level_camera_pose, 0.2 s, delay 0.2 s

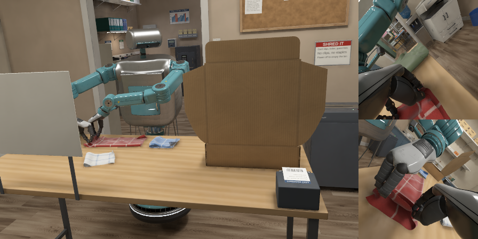R -517 506 1521, 16 99 -4, 96 -17 -23, 0, tips 15 42 123, 21 54 125, 4 53 123. L -499 507 1618, -2 100 1, 99 2 -16, 0, tips 15 -41 123, 21 -55 125, 4 -53 124. Base. Camera 536, -2 27 96, 100 7 0
R371627630516599496596483477000t500500500i500500500m500500500 L375627655498600501599502484000t500500500i500500500m500500500 B500500500

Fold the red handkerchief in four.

R369629631t501505498i499495498 L373629655t501494498i500507498m500502499
